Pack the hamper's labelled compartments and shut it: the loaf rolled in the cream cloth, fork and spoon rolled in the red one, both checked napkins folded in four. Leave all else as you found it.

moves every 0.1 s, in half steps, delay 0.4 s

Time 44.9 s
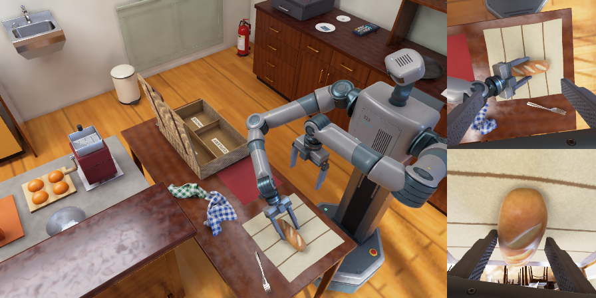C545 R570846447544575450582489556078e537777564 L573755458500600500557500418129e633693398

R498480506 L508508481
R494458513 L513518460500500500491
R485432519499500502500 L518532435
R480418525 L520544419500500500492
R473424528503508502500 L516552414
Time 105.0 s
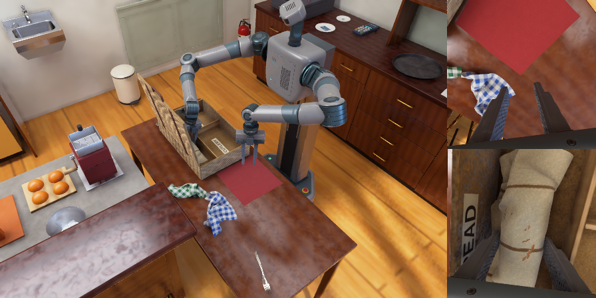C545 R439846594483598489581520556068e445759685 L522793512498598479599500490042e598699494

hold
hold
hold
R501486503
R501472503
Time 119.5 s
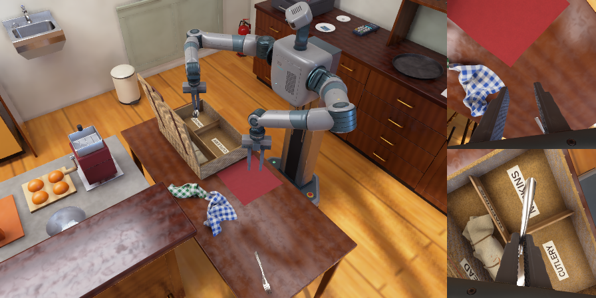C545 R455804627500600500600500499009e456736712 L531793499498598479599500490042e607700481

B500544499
B500533500
B500521500
hold
hold
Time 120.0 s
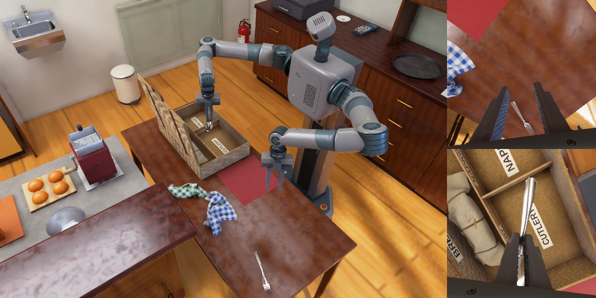C545 R474803601500600500600500499009e475737686 L549793472498598480599500489042e625700454

hold
hold
hold
hold
hold
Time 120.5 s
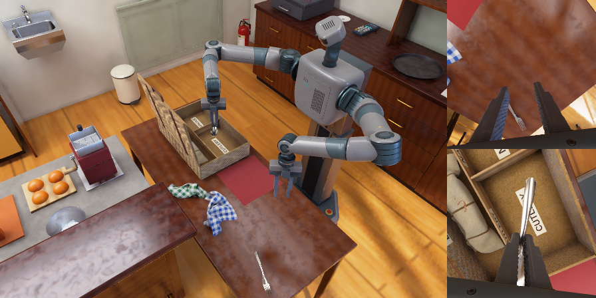C545 R480803593500600500600500499009e481737679 L554793465498598480599500489042e630700446

hold
hold
R510498490500496500500 L499500494
R521498473500492500500 L497504486500498500500
R535498453500488500500 L495508475500496500500
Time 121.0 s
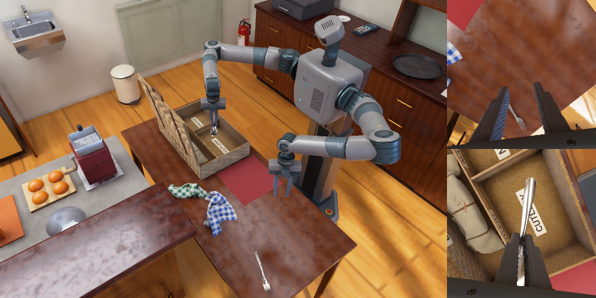C545 R480803593500600500600500499009e481737678 L555793465498598480599500489042e630700446

R544498440500484500500 L492512465500494500500
R549500432500482500500 L491514460500494500500
R552500432500480500500 L488516458500494500500
R552502432500480500500 L488518458499494502500
R552502432497478501500e489498417 L487520455499494502500
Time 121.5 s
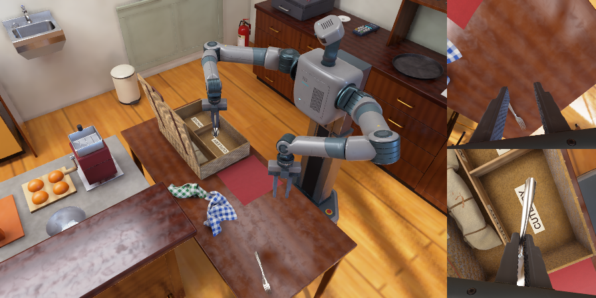C545 R482804589500600500600500503009e479737674 L554794463498598479600500490042e630701446

R551504430497478501500e490500416 L485522451499494502500e487516498
R551504430498478499500 L484524450500494500500
R551506430500476500500 L483526447500494500500
R552508432500476500500 L481528446499494502500
R551510433500474500500 L480530440499494502500
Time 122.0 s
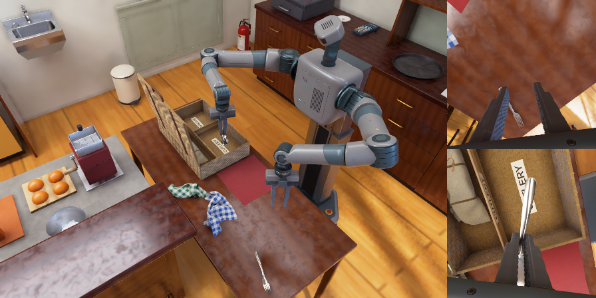C545 R492804575500600500599500517009e476738658 L551798454499598479600500495042e629704445

R551510433498474499500 L478534436499492502500
R549512436498472499500 L478536434497492501500
R545512439498474499500 L476538432497492501497
R541516444497478501500 L476536432499492502500
R539522447499486502500 L473536433499490502500
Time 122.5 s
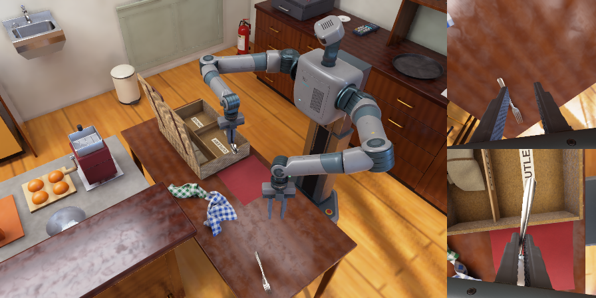C545 R503806559500600500594500534009e475739640 L547804442500598480600500499042e626709445

R536528455500490500500 L474536431500490500500
R534534458500494500500e515518443 L473536433498490499500
R531540463498494499500 L473536433497490501500
R529546464497494501500 L472538435497490501497
R527554468498494499500 L474542436499490502500
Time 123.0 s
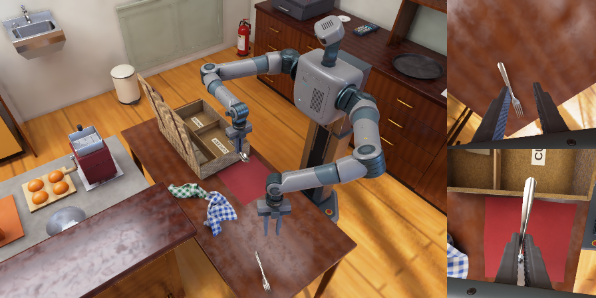C545 R512810546500600500587500550009e478741624 L541813427501598480600500506039e621716444

R523560470498494499500 L478544441499490502500
R519570476500494500500 L484550450499492502500
R514576483499494502500 L492554463497492501500
R511580491 L495556475
R508582496 L499554484
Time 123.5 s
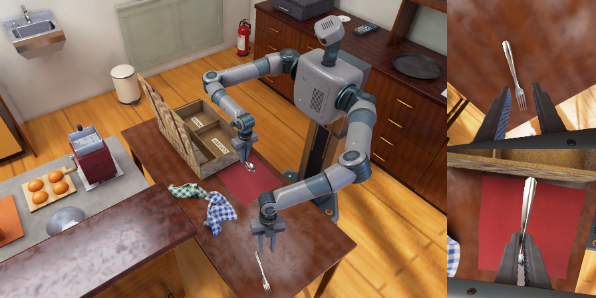C545 R519819537500600500584500554009e481747613 L535821412503598480599499514036e611725446

R506582499 L501552491
R503580499 L502550494
R502568501e512538496 L502540497
R502550501e509528497 L502530501
R502528501e505514496 L501514503
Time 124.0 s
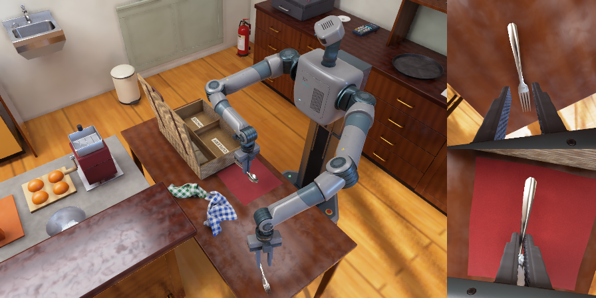C545 R522836533500600500582500557009e484757608 L533833403504598480598499519036e603736449

Le487508508
hold
hold
hold
hold
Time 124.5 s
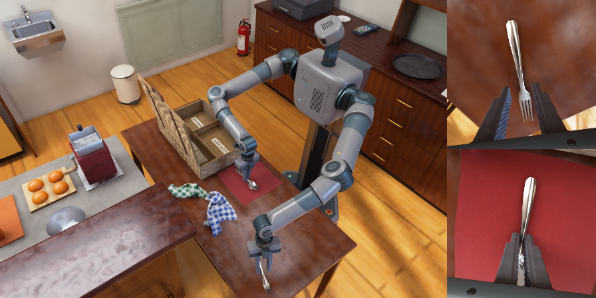C545 R522849532500600500582500557009e486765608 L533842402504598480598500519036e601742450

hold
R499498504
L503496502
R499498504
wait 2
R501498503500500500515 L502502508500500500497
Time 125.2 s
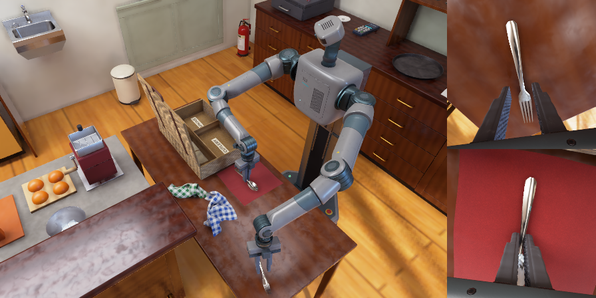C545 R522850532500600500582500557009e486765608 L533842402504598479598500519036e601741451

L500508514
L500508514
hold
hold
hold
hold
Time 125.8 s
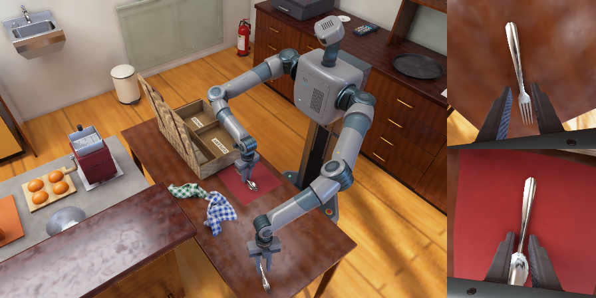C545 R522850533500600500582500557024e486765608 L533843403504598480598500518033e601741451

hold
R501478503500502500500 L501500503
R499456504500504500504 L502504504
R497426505500506500500 L501510506
R494408505500508500503 L501512506
R490396510500510500500 L501514506
R486394513500514500500 L501512506
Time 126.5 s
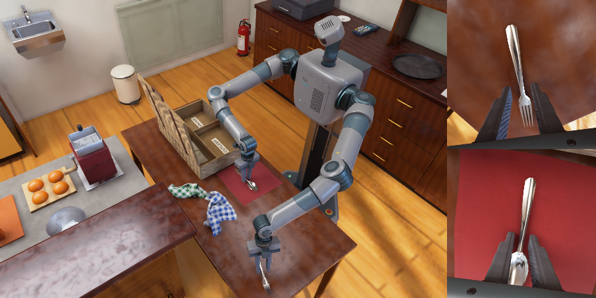C545 R522848533500600500583500556024e486765608 L533844404504598480598500519033e601742451

R481408516500524500500 L501510506
R476422520500532500500 L501506506
R470436526500538500500e485460529 L502504504
R463442533500540500503 L501502503
R456446540501540498500 L501502503
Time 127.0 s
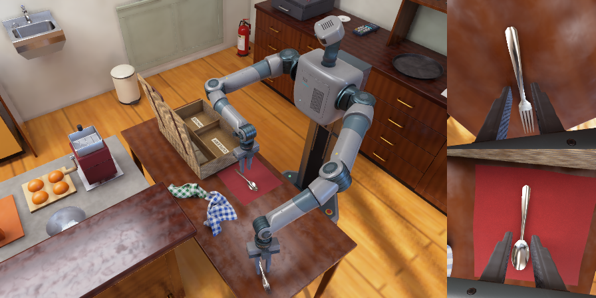C545 R520828534500600500587500550031e483755610 L533848404504598480598500519033e600744451

R451450546501540498500
R446454550500540500500 L502500504
R444460553500540500500
R443466555500542500500
R441470557500542500503 L503498502
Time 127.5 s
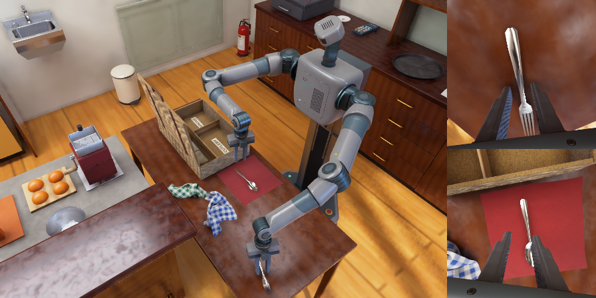C545 R512815540500600500597500524034e479746617 L533849404504598480598500519033e600745452

R443476558500542500500
R444480556502540501500 L501500503
R447486556502540501500 L501498503
R450490555502540501500
R449492557500540500500e500494560
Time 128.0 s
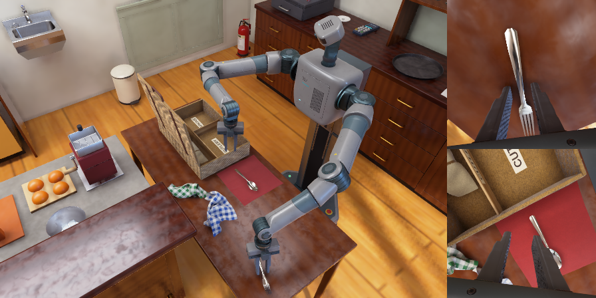C545 R500808551500600500600500493037e476742632 L533849404504598480598500519033e600746452

R447492559500540500500e501490559
R448492561500540500500
R448492561500540500500
R447492563500540500500
R447494563500542500500
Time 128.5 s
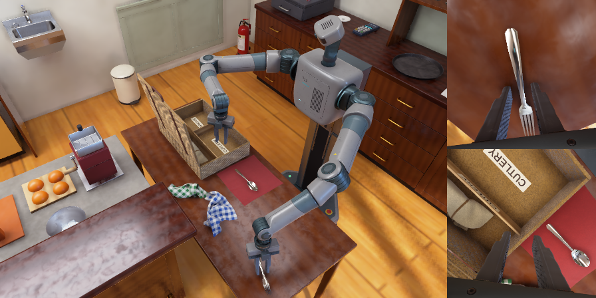C545 R488805563500600500593500464037e475740645 L533850404504598480598500519033e599746452

R447496566500542500500 L503498502
R447496566502540501500
R456496557502532501500
R468498543502524501500
R482498526500514500500
